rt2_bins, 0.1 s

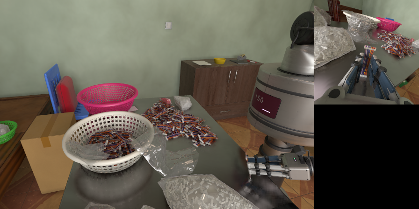R 287 167 814, 77 -53 -36, -57 -82 0, 21. Camera 750 591 1311, -18 -88 -43, -98 19 1

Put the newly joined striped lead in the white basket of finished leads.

0 131 127 137 128 128 128 255
